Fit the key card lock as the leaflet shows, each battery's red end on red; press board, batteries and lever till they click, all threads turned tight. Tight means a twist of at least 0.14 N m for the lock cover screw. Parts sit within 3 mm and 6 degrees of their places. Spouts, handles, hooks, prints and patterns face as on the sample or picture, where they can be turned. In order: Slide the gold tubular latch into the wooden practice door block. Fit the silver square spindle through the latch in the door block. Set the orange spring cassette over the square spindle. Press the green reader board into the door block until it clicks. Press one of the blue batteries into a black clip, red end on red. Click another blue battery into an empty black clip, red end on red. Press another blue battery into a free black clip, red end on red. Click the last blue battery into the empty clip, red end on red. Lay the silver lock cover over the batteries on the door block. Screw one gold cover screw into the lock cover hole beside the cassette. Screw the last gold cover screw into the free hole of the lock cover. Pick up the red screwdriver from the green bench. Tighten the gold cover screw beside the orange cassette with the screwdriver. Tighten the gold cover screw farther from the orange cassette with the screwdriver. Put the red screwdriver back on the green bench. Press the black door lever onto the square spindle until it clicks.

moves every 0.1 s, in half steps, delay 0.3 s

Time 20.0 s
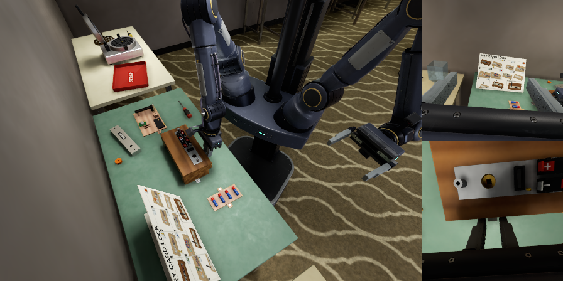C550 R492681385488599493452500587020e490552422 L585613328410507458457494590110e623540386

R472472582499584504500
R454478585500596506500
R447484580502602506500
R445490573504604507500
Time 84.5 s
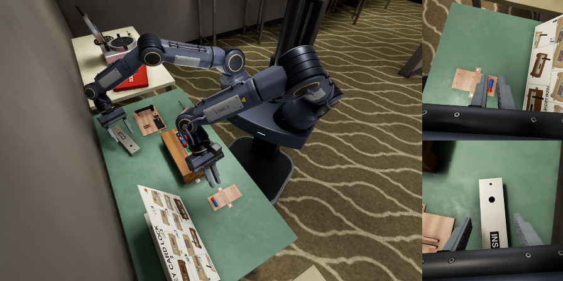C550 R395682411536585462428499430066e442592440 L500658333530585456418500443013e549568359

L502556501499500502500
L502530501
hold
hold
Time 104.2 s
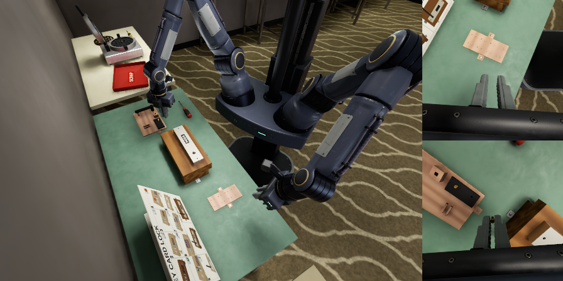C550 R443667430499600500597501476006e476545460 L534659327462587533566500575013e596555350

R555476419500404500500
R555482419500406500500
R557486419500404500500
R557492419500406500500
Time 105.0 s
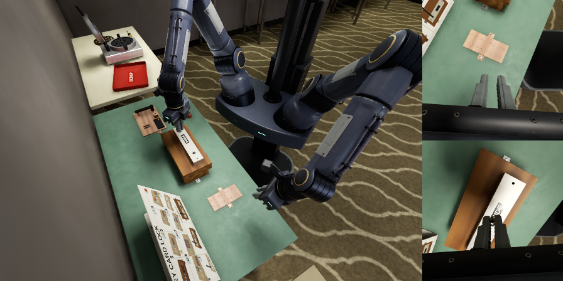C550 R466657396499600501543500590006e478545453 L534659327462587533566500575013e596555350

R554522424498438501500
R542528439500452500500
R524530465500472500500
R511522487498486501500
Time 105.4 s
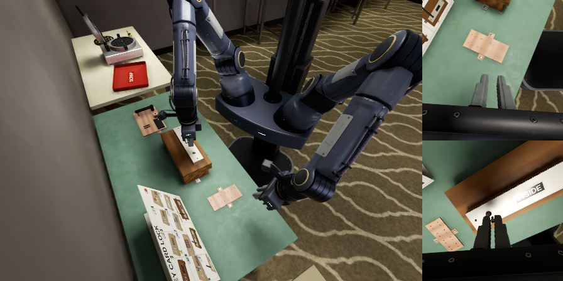C550 R478659378500600500486500599006e477549440 L534659327462587533566500575013e596555350

hold
R501502502
hold
hold
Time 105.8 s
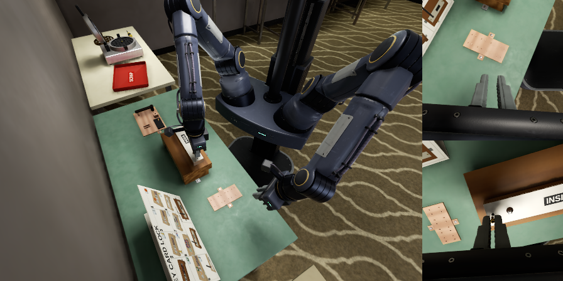C550 R482665371500600500468500595006e476555430 L534659327462586533566500575013e596555350

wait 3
R499500502
R499504502
R501506502
R501508502
R501506502
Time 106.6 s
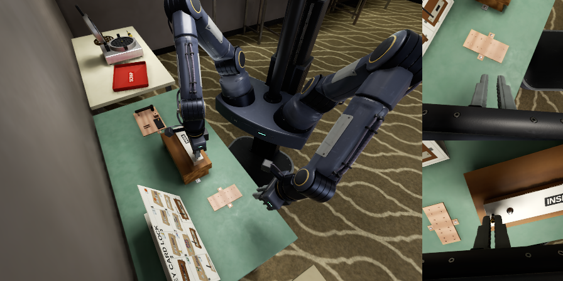C550 R482665371499600500468500595006e476555430 L534659327462586533566500575013e596555350

R501506502
R501504502499500498500
R501506502
R501506502
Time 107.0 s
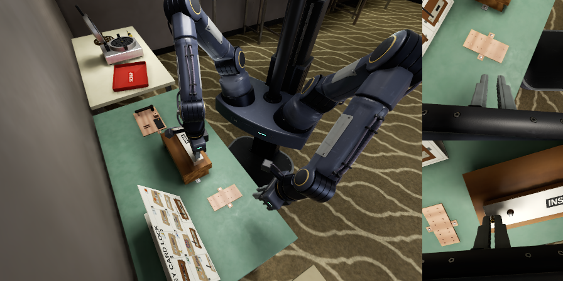C550 R482666371499600500467500595006e476555429 L534659327462586533566500575013e596555350

R501508502
R501508502
R501508502
R501506502
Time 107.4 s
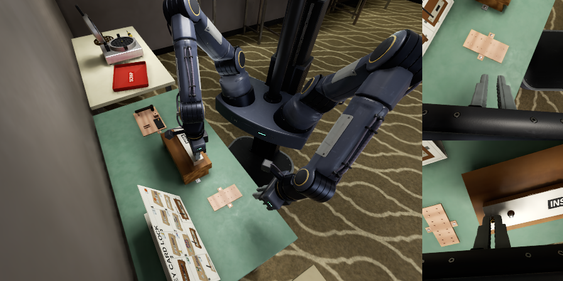C550 R482668371500600500467500595006e476556429 L534659327462586533566500575013e596555350

hold
hold
hold
R501500502500546500500
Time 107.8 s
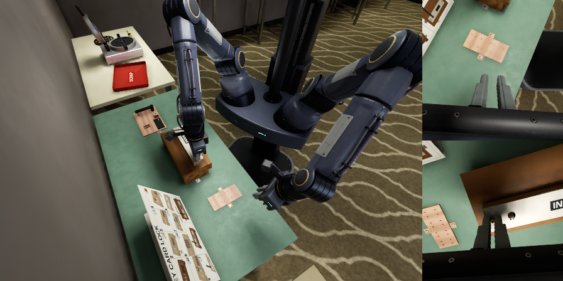C550 R482670371500600500467500595006e475557428 L534659327462586533566500575013e596555350

R501500502500592500500
R501502502500616500500
R501502502500618500500
R501502502500616500500
R501502502500616500500
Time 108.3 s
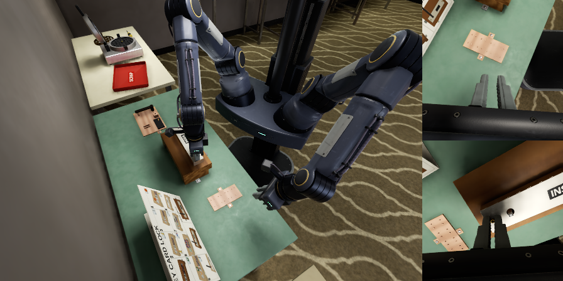C550 R482670371500600500497500600006e478556427 L534659327462586533566500575013e596555350

R502502501500614500500
R502502501500618500500e548492479
R502502501500618500500
R502502501500616500500
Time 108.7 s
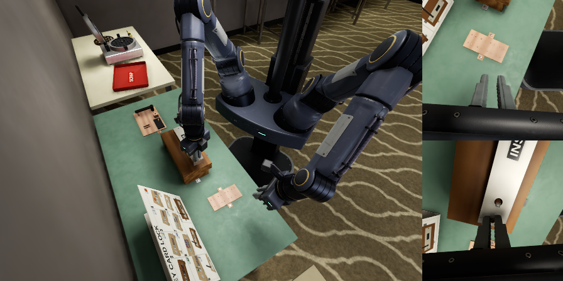C550 R482670371500600500572500570006e485553424 L534659327462586533566500575013e596555350

R502502501500618500500
R502502501500616500500
R502502501500616500500
R502502501500616500500
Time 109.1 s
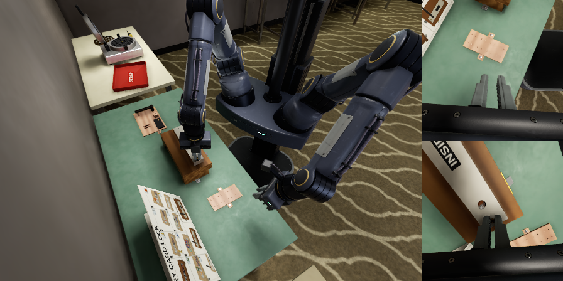C550 R482670371500600500600500494006e495551421 L534659327462586533566500575013e596555350

R502502501500616500500
R502502499500616500500
R502502499500616500500
R502502499500618500500
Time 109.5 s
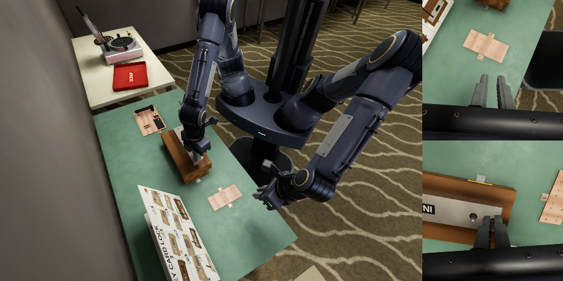C550 R482670371500600500562500422006e504551417 L534659327462586533566500575013e596555350

R502502499500616500500
R502502499500614500500e554520476
R502502499500614500500
R500502500498616501500
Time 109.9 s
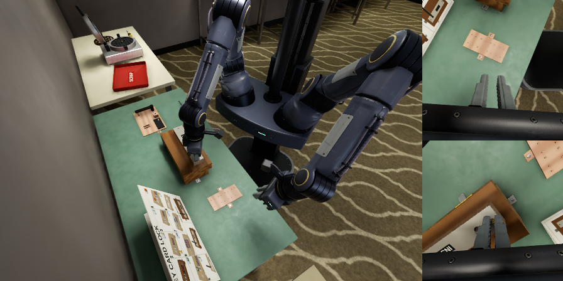C550 R482670371500600500495500400006e513553414 L534659327462586533566500575013e596555350

R500502500498616501500
R500502500500618500500
R500502500500616500500
R500502500501614502500
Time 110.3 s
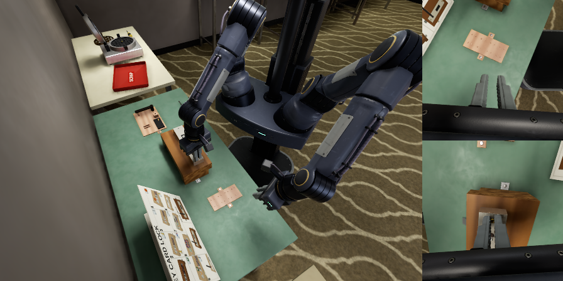C550 R482670371500600500417500444006e523557409 L534659327462586533566500575013e596555350

R500502500501616502500
R501500502501608502500e544538478
R500500500498572501500
hold
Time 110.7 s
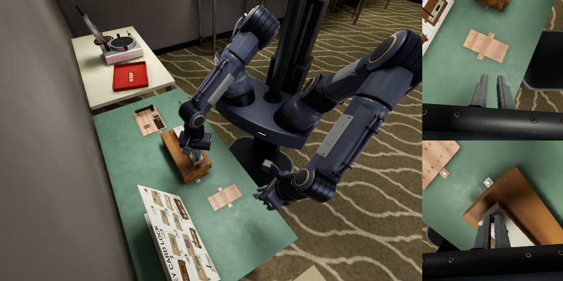C550 R482670371501600500403500524006e533562405 L534659327462586533566500575013e596555350

R500500500500504500500
hold
hold
R501500502500496500510
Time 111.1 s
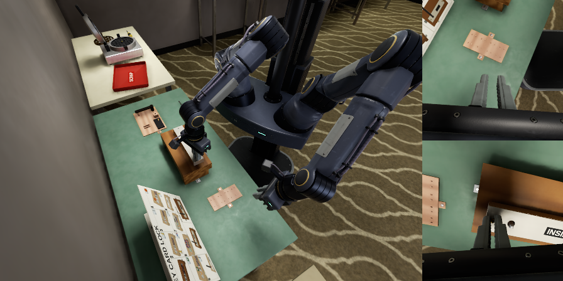C550 R482670371500600500427500569006e538567403 L534659327462586533566500575013e596555350

R501500502498494501508
R501500502498492501500
R501500502500484500500
R501500502500446500500
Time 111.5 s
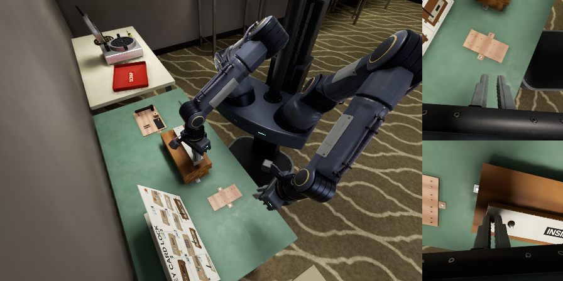C550 R482670371500600500427500569006e538567403 L534659327462586533566500575013e596555350

R501500502500406500500
R499498502500380500500
R499498502500374500500
R501498502500374500500
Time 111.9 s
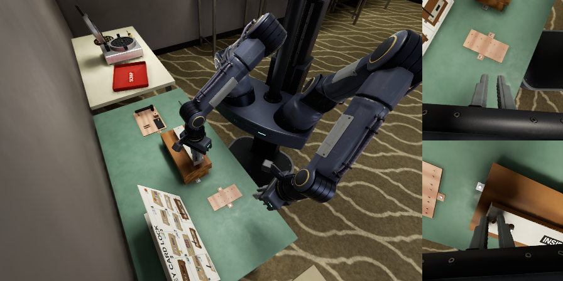C550 R483670371500600500417500555014e537565404 L534659327462586533566500575013e596555350

R501498502500374500500e455476518
R501498502500376500500
R501500502500378500500
R501500502500376500500
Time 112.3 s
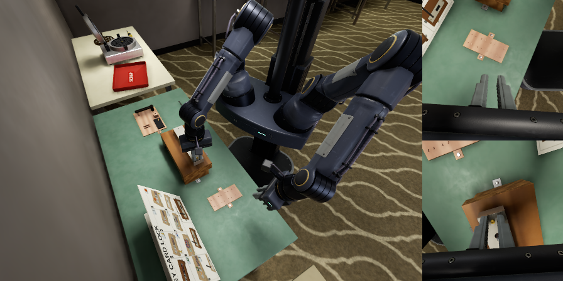C550 R483670371500600500408500461014e527558408 L534659327462586533566500575013e596555350

R499498502499376498500
R499498504499376498500
R499498502500378500500
R501500502500378500500
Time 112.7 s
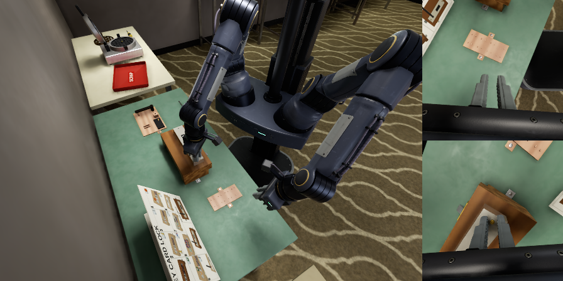C550 R483670371500600500461500408014e517554412 L534659327462586533566500575013e596555350

R501498502500378500500
R501498502500376500500
R501498502500374500500
R501500502500378500500
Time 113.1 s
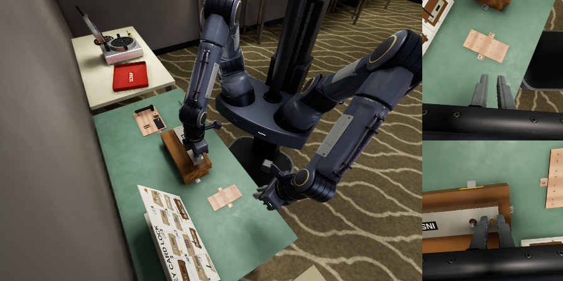C550 R482670371500600500556500417014e506552416 L534659327462586533566500575013e596555350

R501500502500376500500e458506513
R501500502500378500500
R501498502500378500500
R501498502500378500500
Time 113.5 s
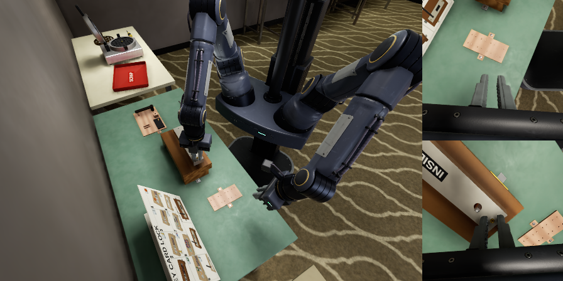C550 R483670371500600500600500492014e495551420 L534659327462586533566500575013e596555350

R501500502500378500500
R501500502500376500500
R501498502500378500500
R501498502500378500500
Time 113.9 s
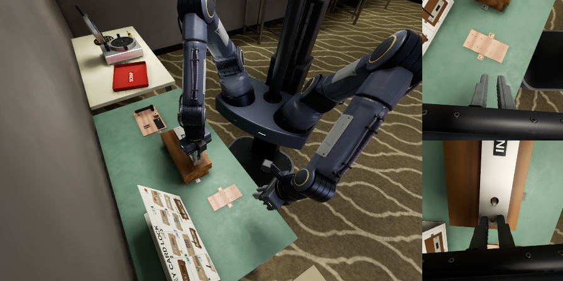C550 R483670371500600500577500563014e487553423 L534659327462586533566500575013e596555350

R501498502500374500500e463516510
R501500502500376500500
R501500502500376500500
R501500504500374500500
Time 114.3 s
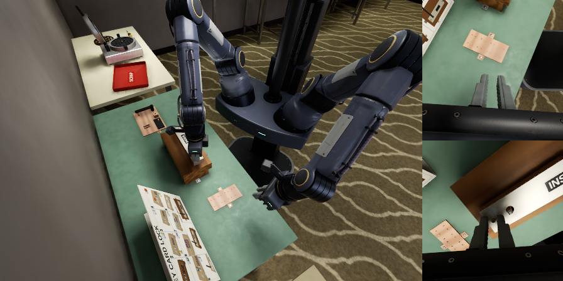C550 R483670371500600500500500600014e478556426 L534659327462586533566500575013e596555350

R501498502500384500500
R501498502500428500500
R500500500500470500500
hold
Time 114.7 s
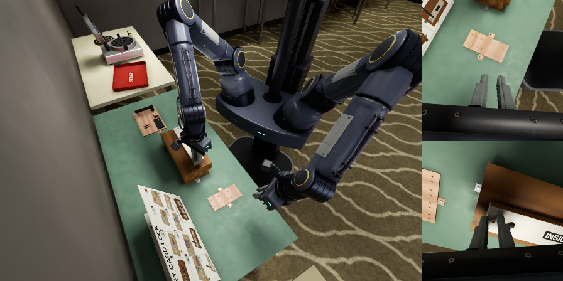C550 R483670371500600500416500555014e470560429 L534659327462586533566500575013e596555350

hold
R501498502499504498486
R501498502499512498500
R501498502500546500500
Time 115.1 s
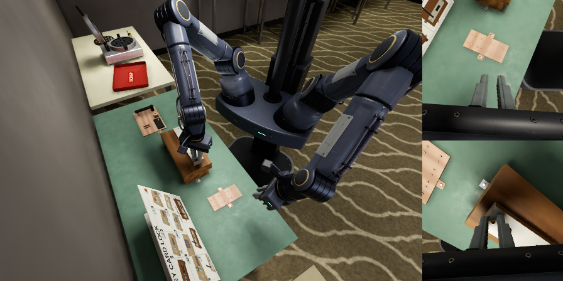C550 R482670371500600500406500534014e468561429 L534659327462586533566500575013e596555350

R501498502500582500500
R502498501500608500500
R502498501500618500500
R502498501500624500500e543480484
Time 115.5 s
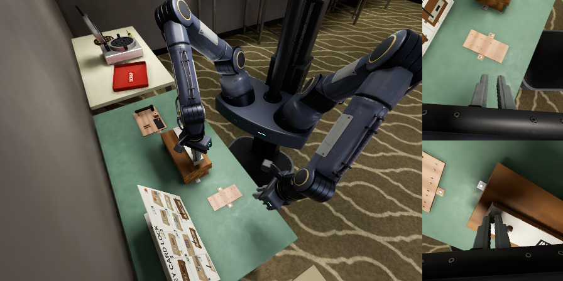C550 R482670371500600500416500554006e468561429 L534659327462586533566500575013e596555350

R502498501500624500500
R502498501500624500500
R502498501500624500500
R502498501500626500500
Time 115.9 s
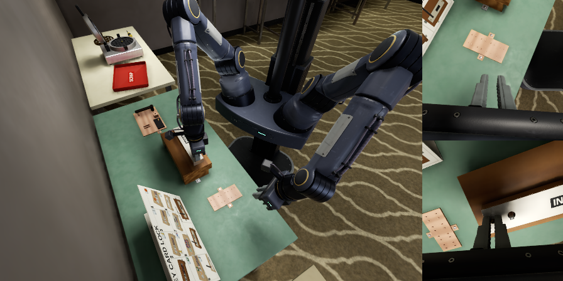C550 R482670371500600500484500599006e476557427 L534659327462586533566500575013e596555350

R502498501500624500500
R502498501500624500500
R502498501500624500500
R502498499500624500500
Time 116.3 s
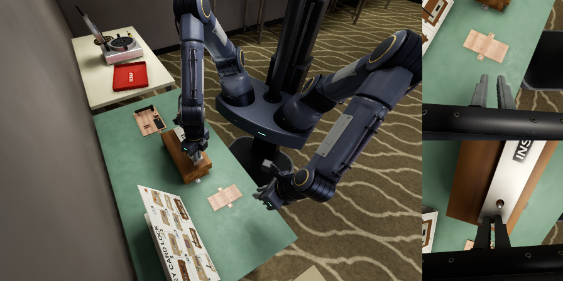C550 R482670371500600500567500575006e484554424 L534659327462586533566500575013e596555350

R502498499500622500500
R502498499500624500500e550498478
R502498499500624500500
R500498500500626500500
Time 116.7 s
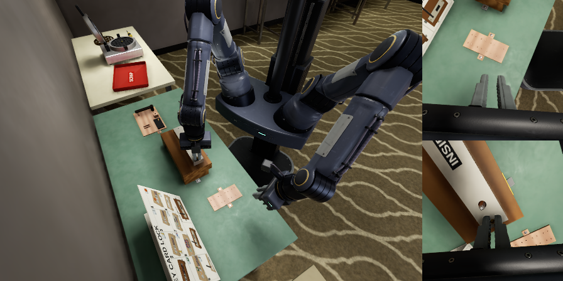C550 R482670371500600500600500507006e493552421 L534659327462586533566500575013e596555350

R500498500500624500500
R501498502500626500500
R501498502500626500500
R501498502501626502500e560514476
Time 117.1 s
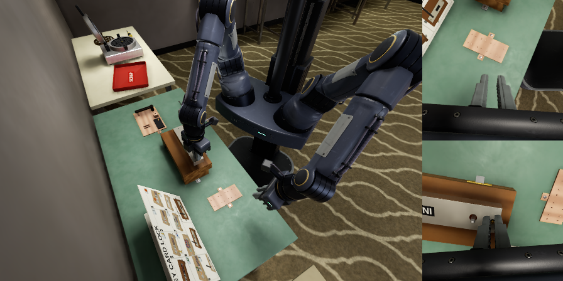C550 R482670371500600500561500420006e502551417 L534659327462586533566500575013e596555350

R501498502501626502500
R501498502501624502500
R501498502500624500500
R501498502500624500500
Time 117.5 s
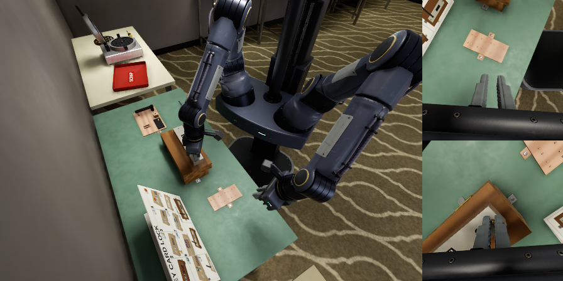C550 R482670371500600500476500403006e513553413 L534659327462586533566500575013e596555350

R501498502500626500500
R501498502501626502500
R501498502501624502500
R501498502500624500500e554538476
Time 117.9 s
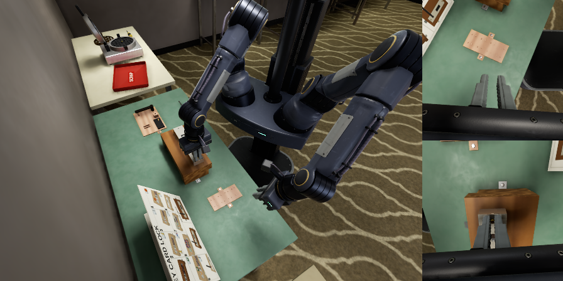C550 R482670371501600500410501457006e524557409 L534659327462586533566500575013e596555350

R501498502500618500500
R501498502500574500500
R502498501500528500500
hold
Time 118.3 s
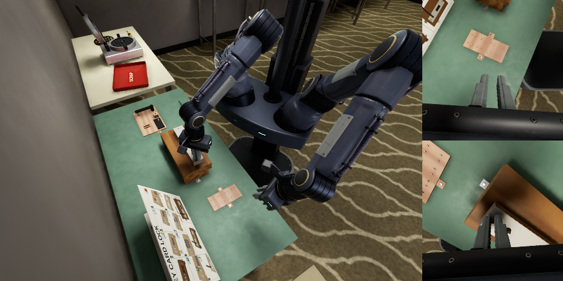C550 R482670371500600500410500543006e534563405 L534659327462586533566500575013e596555350

R502498501500500500500
hold
R501498502
hold
hold
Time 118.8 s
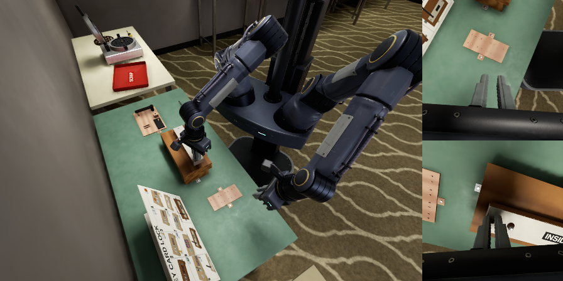C550 R482670371500600500422500562006e538566403 L534659327462586533566500575013e596555350

hold
R501498502500500500500
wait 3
R501498502500500500510
R501498502500496500508
R502498501500494500500
R502498501500492500500
R502498501500484500500
R499498502500446500500
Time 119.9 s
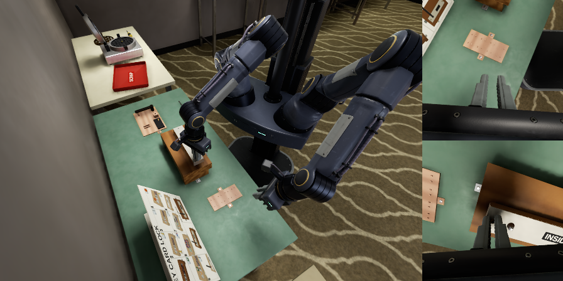C550 R482670371500600500421500561006e538566403 L534659327462586533566500575013e596555350

R499500502500404500500
R499500502500382500500
R499498504500376500500
R499498504500376500500
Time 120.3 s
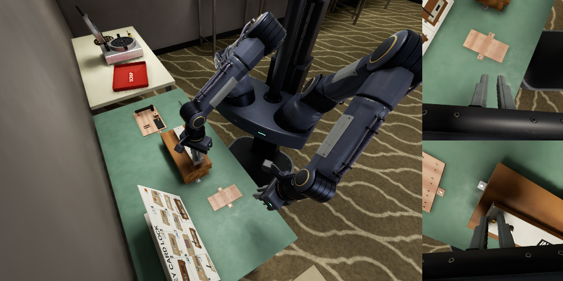C550 R483670371500600500408500539014e536565404 L534659327462586533566500575013e596555350

R501498502500376500500e451476519
R501498502500376500500
R501498502499376498500
R499498502499374498500
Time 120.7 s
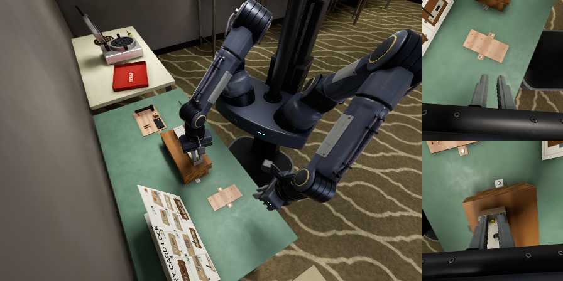C550 R483670371500600500411500454014e526558408 L534659327462586533566500575013e596555350

R499500502500374500500
R501498502500374500500
R501498502500378500500e455492516
R499498502500378500500
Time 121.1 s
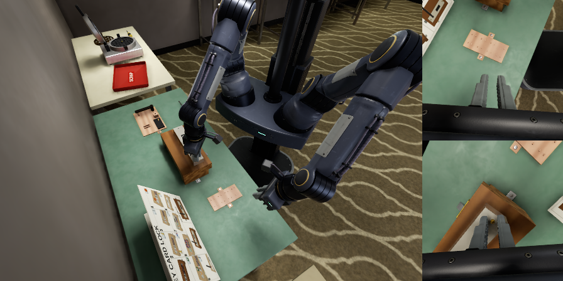C550 R483670371500600500469500405014e515554412 L534659327462586533566500575013e596555350

R501500502500376500500
R501500502500378500500
R501498502500374500500
R501498504500376500500
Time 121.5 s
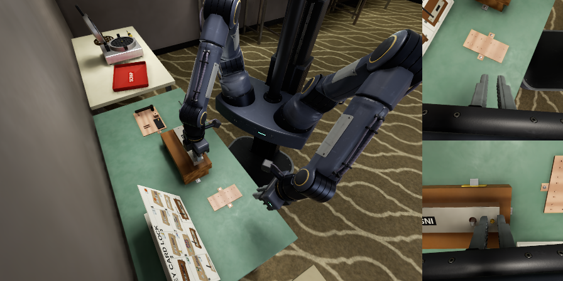C550 R482670371500600500555500416014e505552416 L534659327462586533566500575013e596555350

R501498502500376500500
R501500502500376500500
R501500502500376500500
R501500502500376500500e459510511
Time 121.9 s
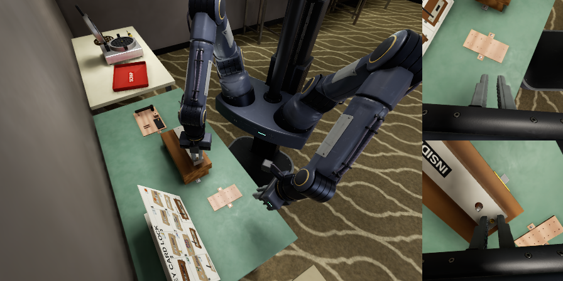C550 R483670371500600500600500500014e495551420 L534659327462586533566500575013e596555350

R499498502500376500500
R501498502500376500500
R501498502500376500500
R501498502500376500500
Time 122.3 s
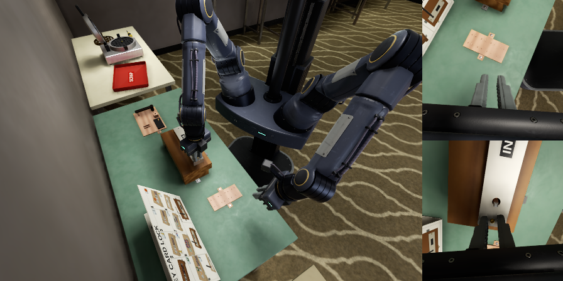C550 R483670371500600500563500577014e486553423 L534659327462586533566500575013e596555350

R501500502500374500500
R501500502500374500500
R501500502500374500500
R501498502500376500500
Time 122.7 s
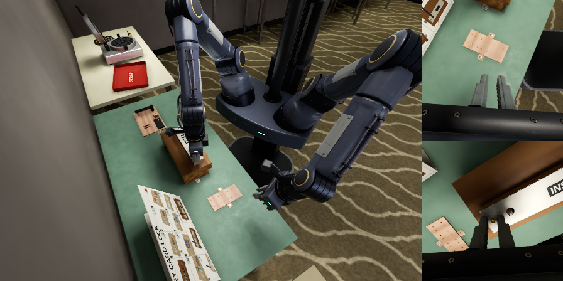C550 R482670371500600500481500598014e477556426 L534659327462586533566500575013e596555350

R501500502500382500500
R501500502500424500500
Re498502501
R501498502
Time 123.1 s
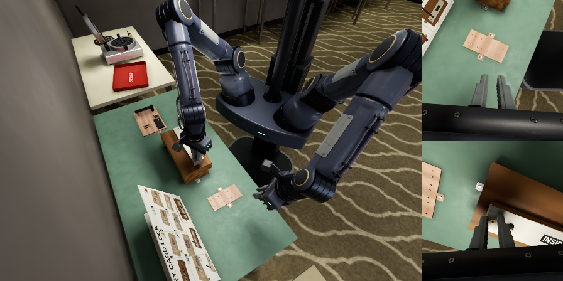C550 R483670371500600500411500546014e469560429 L534659327462586533566500575013e596555350

hold
R501498502500502500486
hold
R501498502500504500500
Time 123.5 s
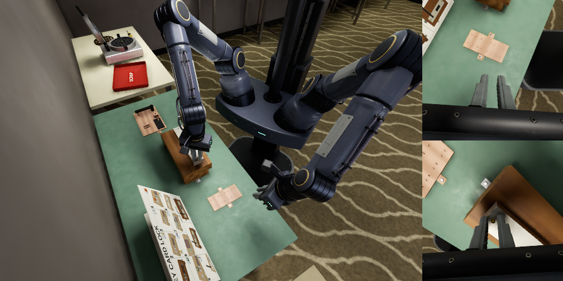C550 R483670371500600500403500526014e468561429 L534659327462586533566500575013e596555350

R501498502500506500500
R501500502500516500500
R501500502500554500500
R501500502500596500500
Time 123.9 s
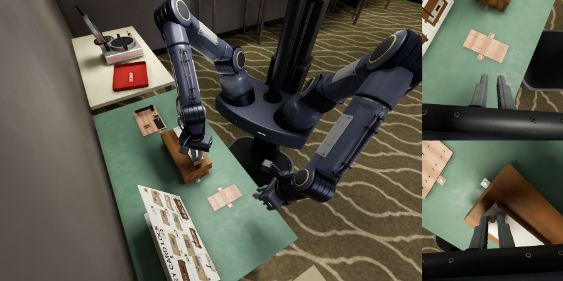C550 R483670371500600500404500527014e468561429 L534659327462586533566500575013e596555350

R501500502498620501500
R501500502498626501500
R501500502500626500500
R501500502500624500500
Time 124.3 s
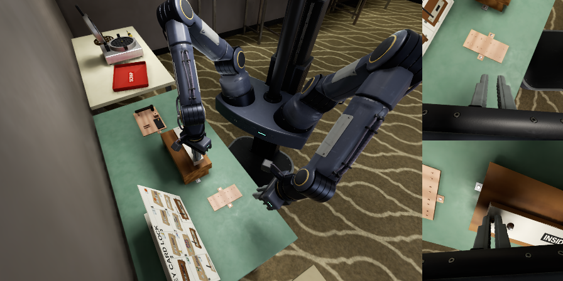C550 R482670371500600500426500567006e470560429 L534659327462586533566500575013e596555350

R501500502500624500500
R501500502500624500500
R501500502500624500500e547488481
R501500502500624500500
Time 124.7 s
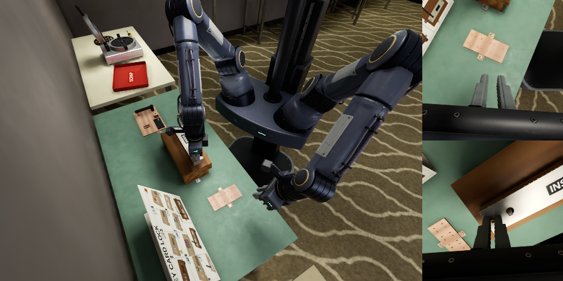C550 R482670371500600500506500600006e477556426 L534659327462586533566500575013e596555350

R501500502500626500500
R501500502502624499500
R501500502502626499500
R501500502500624500500
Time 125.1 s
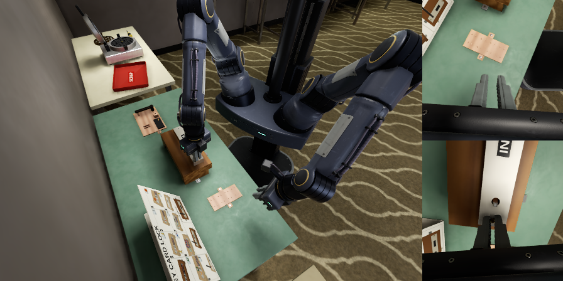C550 R482670371500600500581500559006e486553423 L534659327462586533566500575013e596555350

R501500502500622500500
R501500502500626500500
R501500502500622500500
R501500502500624500500e556504477
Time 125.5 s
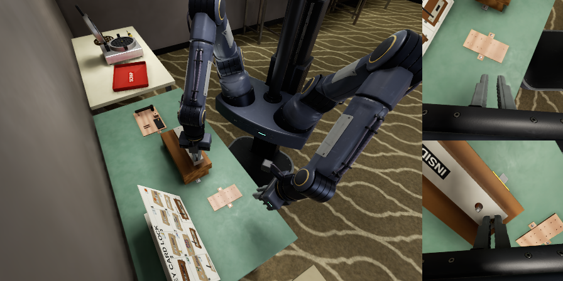C550 R482670371500600500596500474006e495552420 L534659327462586533566500575013e596555350

R501500502500624500500
R502500501501622502500
R502500501501624502500
R502500501500626500500
